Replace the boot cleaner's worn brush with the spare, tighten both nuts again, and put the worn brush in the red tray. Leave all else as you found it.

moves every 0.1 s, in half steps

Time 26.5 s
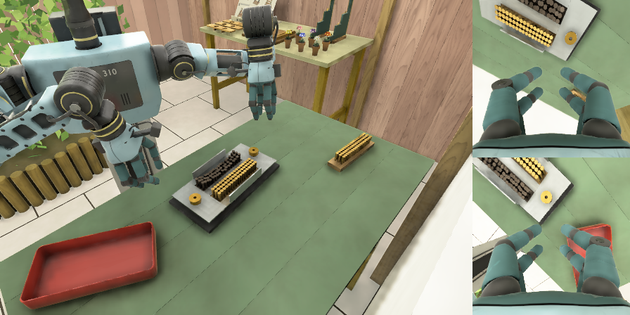C540 R452601356523597512502512401028t519478631i519522631m481522631r481478631e366577346 L519594405508597476538519591025t519520630i519480630m481480630r481520630e519587479

R588536533485506531500 L472570526540632485500e497492514
R588538533485506528500 L472572526537634490500t500502501r500503501e497492511
R579538530488506525500 L475570523533634494500e498496510
R567540525488506522500 L477566519527634497500e498502507
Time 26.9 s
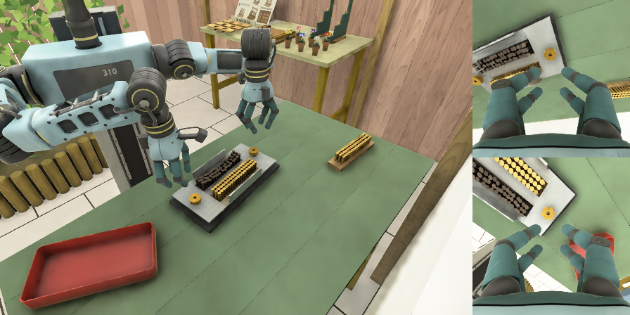C540 R467608361506600504497504400029t519478631i519523631m481523631r481477631e386571356 L515606410502600494592501540029t519522631i519478631m481478631r481522631e518586480

R547540519489506515500 L482558513518624499500e497504508
R529540514493504510500 L488548508511610500500e495508510
R515536508 L491538505506584500500
R505528506499502501500 L494526503503558500500
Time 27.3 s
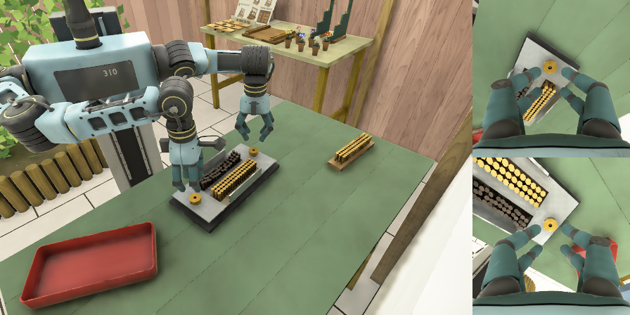C540 R472614363500600500495500400029t519478631i519523631m481523631r481477631e396571364 L513614411500600500598500481029t519522631i519478631m481478631r481523631e518587482

R500518503 L497516503500534500500
hold
hold
hold
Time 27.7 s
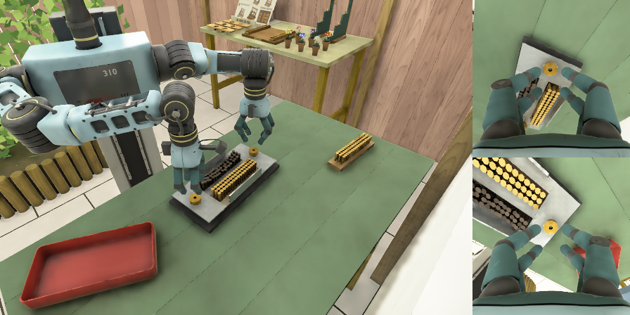C540 R472616363499600500494500400029t519478631i519523631m481523631r481477631e396572365 L513616411500600500596500471029t519522631i519478631m481478631r481523631e517588482

hold
L497498500
hold
R496498501
R494496503
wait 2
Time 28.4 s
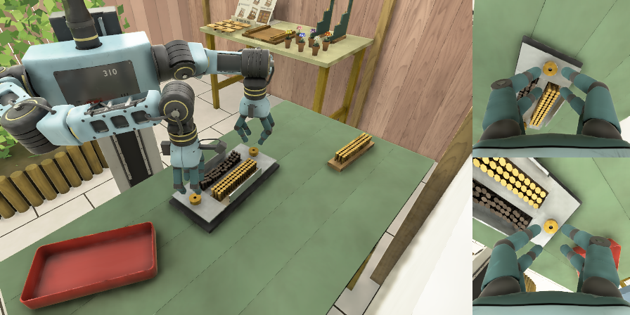C540 R472616363500600500494500400029t519478631i519523631m481523631r481477631e396572364 L513616411500600500596500471029t519522631i519478631m481478631r481523631e517588482

hold
R496508501501508499500t500501500i500498500m500498500r500502500 L497508503500508500500
R496520501501520499500t500505499i500493498m500493498r500507498 L497520503500520500500t500495499i500506499m500506499r500493498
R496538501501540499500t500501500i500499500m500499500r500501500 L496536501500540500500t500498500i500502501m500502501r500498500
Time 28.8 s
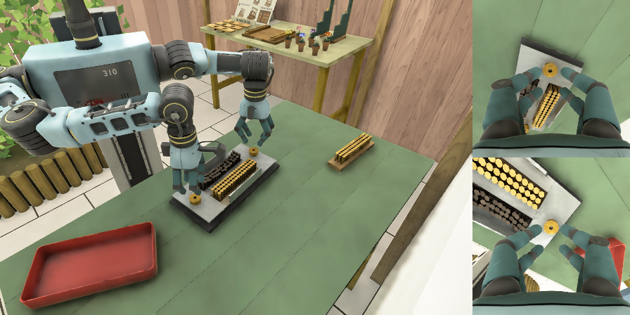C540 R472617363500600500488500401023t519480631i519519631m481519631r481481631e396573364 L513618411500600500594500465024t519520631i519480630m481480630r481520630e517589483

R497550503500556500500t500501500i500499500m500499500r500501500 L494548503500558500500t500494498i500508498m500508498r500491497
R497552503500568500500i500502501m500502501r500498501 L496550504500570500500t500501501i500499501m500499501r500501501
R497550503500570500500i500501500m500501500r500499500e501522501 L496548504500572500500
R497542503499560499500 L497542503500560500500t500503501
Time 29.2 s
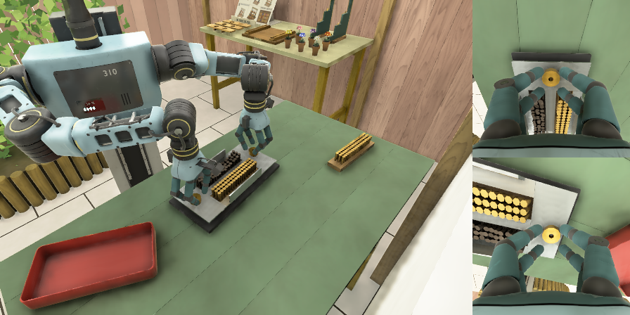C540 R472626364500600501452500412024t519480631i519520631m481520631r481480631e395578364 L513626411500600500574500432023t519520631i519481631m481481631r481519631e515592485

R497534503499544499500 L496534501499544499500
R497520500 L496522501499526499500
R497510500
R496504501500504500500 L499502501
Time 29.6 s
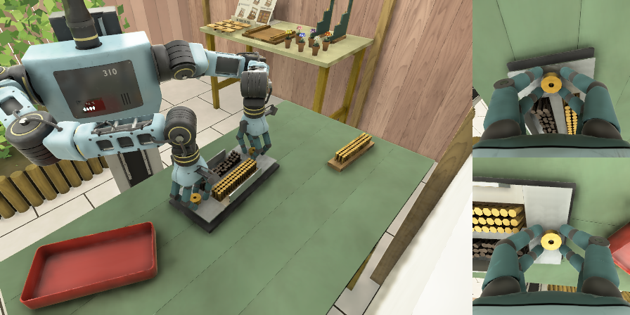C540 R472630363500600500440500420025t519480631i519521631m481521631r481480631e395579364 L512630411500600500562500422025t519521631i519480631m481480631r481520631e514593486

R497500503
hold
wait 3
L494496503
hold
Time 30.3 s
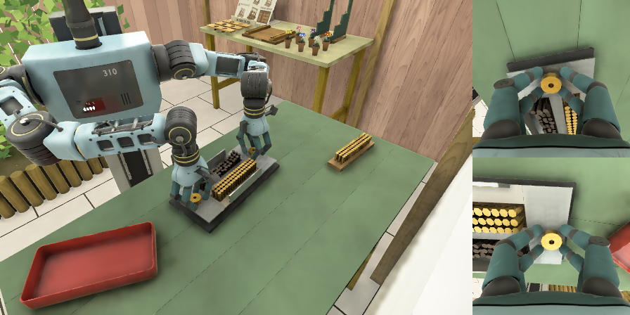C540 R472630364500600500440500420025t519480631i519521631m481521631r481479631e395580364 L513630412500600500562500422025t519521631i519480631m481480631r481520631e514593486

hold
hold
hold
Rt500505500i500496500m500496500r500504500 Lt500495500i500505500m500505500r500495500
R497498500500498500500 L499498501500498500500
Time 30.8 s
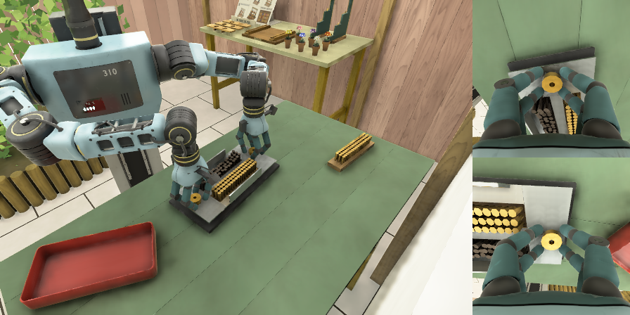C540 R472630364500600500440500420021t519482631i519519631m481519631r481481631e395580364 L512630412500600500562500422021t519519631i519482631m481482631r481518631e514593486

R497498500500488500500t500505500i500496500m500496500r500504500 L499498501500488500500t500495500i500506500m500506500r500495500
R497498500500472500500t500505500i500496500m500496500r500504500 L499498501500472500500t500495500i500506500m500506500r500495500
R496500501500436500500t500504500i500496500m500496500r500504500 L497498500500436500500t500496499i500505498m500505498r500495498
R496500501500400500500i500496500m500496500r500504500 L497498500501400499500t500488495i500518492m500518492r500481492e503498497
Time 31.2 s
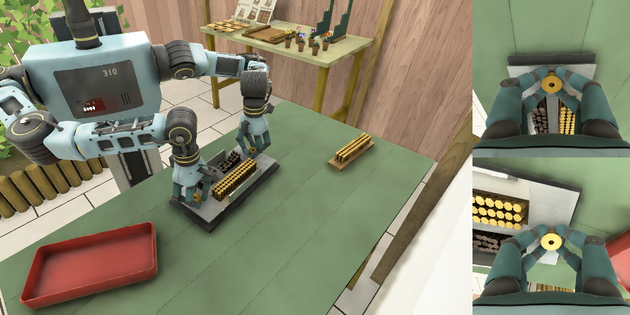C540 R472630363500600500459500409011t519487631i519515631m481515631r481486631e395580364 L512630412500600500578500438009t519513631i519488630m481488631r481512631e514593486

R496498501500374500500t500502499i500498499m500498499r500502499 L496498501501374499500t500481490i500528484m500528484r500472484
R497498503499364499500t500509496i500488495m500488495r500512495 L497498503500364500500t500483492i500524487m500524487r500475487
R497498503500360497500t500515493i500478489m500479489r500522489 L497496503499360499500t500487494i500520489m500520489r500479488e501494501
R497498503501360499500t500516492i500476487m500477488r500524487e500490500 L497496503500358500500t499489495i500518490m500518490r500480489e504484502
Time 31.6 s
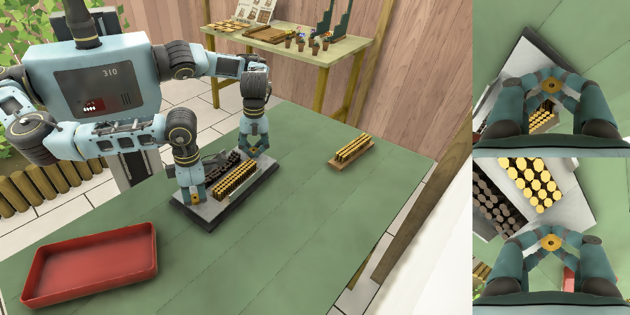C540 R472630363500600500525500403000t519493629i519509629m481508629r481491629e395579364 L512630411500600500600500500000t519507628i519493629m481493628r481508629e514594486

R497496503500360500500t499512494i500481490m500481490r500519490 L497496503500358500500t499491496i500517491m500517491r500482491
R497494503499360499500t499510495i500484492m500484492r500516492 L497496503500358500500i500515493m500515493r500484492
R497494503499360499500t499508497i500486494m500487494r500514494 L497496503499358499500t499492497i500514493m500514493r500485493
R496494501500360500500t499507497i500488494m500488494r500513494 L497496503500358500500t499493497i500513494m500513494r500486493e500502497
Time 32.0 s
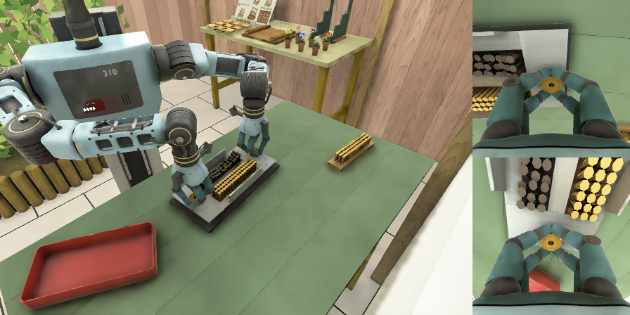C540 R472630363501600500592500460000t519494629i519508629m481507629r481492629e394578363 L512630411500600500560500580000t519508629i519493629m481493629r481508629e514593486

R496496501500358500500t499506497i500489495m500489495r500512495 L497496503500358500500i500512494m500512494r500487494
R496496501500358500500t499505498i500491496m500491496r500510496 L496496504500358500500t499494498i500511495m500511495r500488495
R496496501499358499500t499503498i500493497m500494497r500507497e503492503 L496496504500358500500t499495499i500510496m500510496r500489496e503494500
R496496501499360499500t499502499i500494498m500495498r500506498 L496496504500360500500i500509496m500509496r500490496e504484502
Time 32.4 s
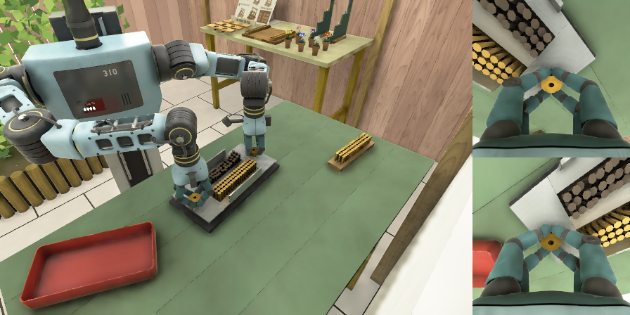C540 R472630363500600500592500539000t519493629i519508629m481508629r481491629e395578363 L513630411500600500483500599000t519508630i519492630m481492630r481508630e514594485

R496496501499360499500i500496498m500496498r500505498 L496496504500360500500t500496499i500508497m500508497r500491497
R496496501500360500500t499502500m500496499 L496498501499358499500t500498499i500506498m500506498r500494498
R496496501500360500500i500496498r500505498 L496498501499358499500t500499500i500504499m500504499r500497499
R497496503500360500500 L496498501500358500500t499500500i500503499m500503499r500498499
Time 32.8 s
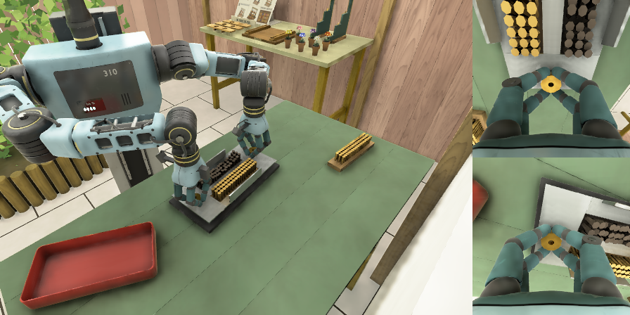C540 R472630363500600501535499594001t519492630i519509629m481509630r481491630e395577363 L512630412500600500417500555002t519508630i519491630m481491630r481508630e514593486

R497498503499358499500t499501499i500496499m500497499r500503499e503492503 L497498503500358500500t499501500i500502499m500502499r500499499e500502497
R497498503499358499500t499500500i500498500m500498500r500502500 L497498503500358500500i500502499m500501499r500499499
R496498501499358499500t499499500i500499500m500499500r500501500 L497498503500358500500i500501500m500501500r500500499e501492501
R496498501500360500500m500501500 L497498503500358500500t500501501e503488503
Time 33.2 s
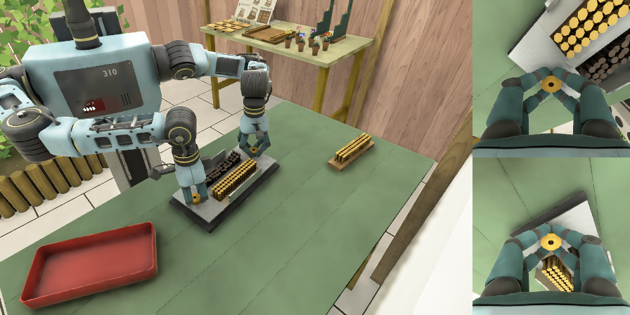C540 R472630364500600500456500590002t519491630i519509630m481509630r481490630e395576363 L513629412500600500403500477003t519509630i519490631m481491630r481509630e514593486

R497498500499360499500t499499500i500501500r500500499 L496498501500360500500m500500501
R497498500499362499500m500501500r500499500 L496498501501362499500i500501500r500500501
R497498503499376499500 L496498501501376499500i500499500m500499500
R497498503500398500500i500498500m500499500r500502500 L496498501500398500500
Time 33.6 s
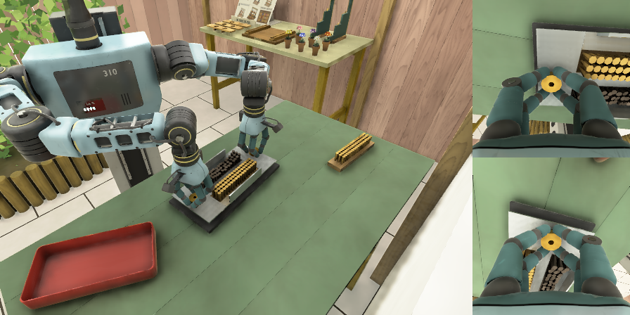C540 R472630363500600500406500535003t519491630i519510630m481510630r481490630e394576363 L512629412500600500445500416004t519510631i519490631m481491631r481510631e514593485

R497498503500434500500t500501500i500496499m500497499r500504499 L496500501500434500500
Rm500496499 Lt499501500
Ri500498499m500498499r500502499
hold
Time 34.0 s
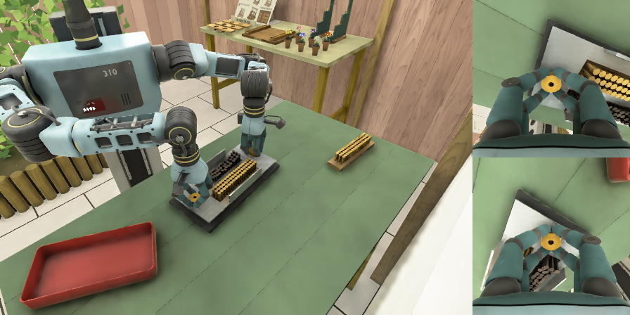C540 R472630364500600501401500514001t519492630i519509630m481509630r481490630e395576363 L512629411500600500464500407004t519510631i519490631m481490630r481510631e514594485

Rt499500500i500499500m500499500r500501500
Rt499499500i500500501m500501500
Rt499498500i500501500r500499500 Lt500501500i500499500m500499500r500501499
Rt499495500i500504500m500505500r500496500 Lt500504501i500496501m500495501r500505500
R497498503500506500500t499491501i500508501m500508501r500492501 L497498503499506499500t500508500i500492500m500492500r500508500
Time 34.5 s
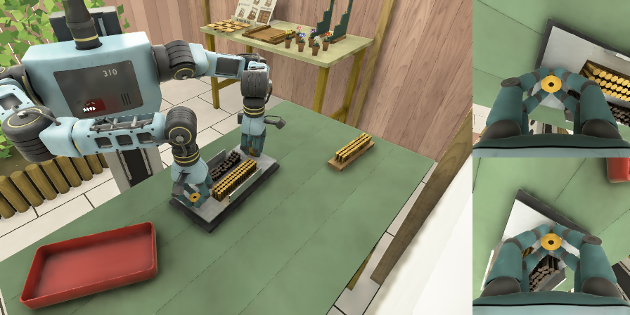C540 R472630364500600501401500515006t519489630i519511630m481511630r481489630e395576363 L512629411500600500464500407007t519512631i519489631m481489631r481511631e514594485

R496498501500516500500t499491501i500509501m500509501r500491501e503494503 L497498503499518499500t500508501i500492501m500491501r500509501e500494503
R496498501500546500500t500492501i500509501m500508501r500492501 L497498503500546500500t499506500i500492500m500493500r500507500
R497498500500586500500t500496500m500504500r500496500 L496498501500586500500m500497500
R497498500500618500500t500499500i500502500 L497498500500618500500t500501500i500498500r500501500
